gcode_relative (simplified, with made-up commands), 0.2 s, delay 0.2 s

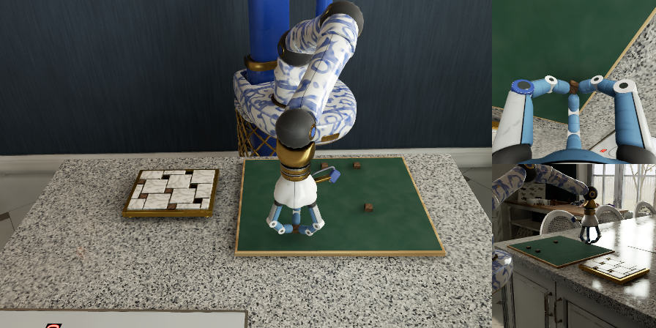R 585 -243 33, 1 1 -100, 88 -47 1, 15, tips 0 -16 132, 14 8 133, -13 7 133. Base. Camera 1227 -547 694, -79 25 -56, 33 94 -5

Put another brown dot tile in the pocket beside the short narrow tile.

G91 G1 X-28.9 Y-26.5 Z6.6 A-0.1 B-0.1 C0.8 S0.2
